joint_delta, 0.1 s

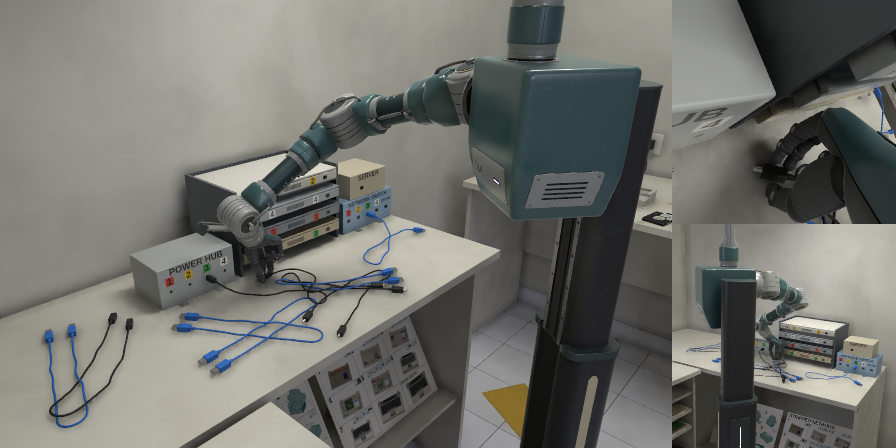R joints 67 50 -102 74 -119 90 -43, 484 -401 23, -15 4 -99, -26 -97 0, 19, tips 15 30 124, 24 63 125, 6 64 125, -10 40 66, -22 39 59. Torso joints 827. Base. Camera 424 786 639, -9 -92 -38, -99 10 -1

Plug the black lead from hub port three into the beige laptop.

R499496500495500499499494t500503500i500496500m500496500r500500500l500500500 B500500500
